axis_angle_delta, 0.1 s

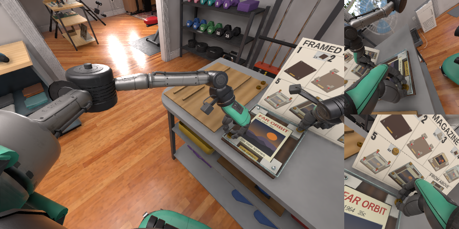R 579 -315 851, 2 0 -100, 80 -59 2, 8, tips 16 37 124, 24 58 125, 6 63 129, -10 40 66, -21 39 60. L 470 -64 850, 1 -1 -100, 20 98 0, 8, tips 13 -33 125, 24 -60 126, 6 -52 122, -10 -40 66, -22 -39 60. Base. Head 19 42. Camera 126 30 1297, 61 25 -75, 33 -94 -4

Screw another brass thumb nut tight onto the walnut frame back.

right position: 0.0 0.0 -1.1; rotation: 0.02 0.05 -1.00 26.2; gripper: 0.7; thumb: -0.1 -0.1 0.0; index: 0.0 0.0 0.0; middle: 0.0 -0.4 -0.1; ring: 0.0 0.0 0.0; little: 0.0 0.0 0.0
left position: 0.4 -0.1 -1.1; rotation: 0.01 0.03 -1.00 25.9; gripper: 1.4; thumb: 0.1 -0.3 -0.1; index: -0.1 0.6 -0.2; middle: 0.2 -2.4 0.9; ring: 0.0 -0.1 0.0; little: 0.0 0.0 0.0
base: 0.0 0.0 0.0
head: 0.0 -0.1
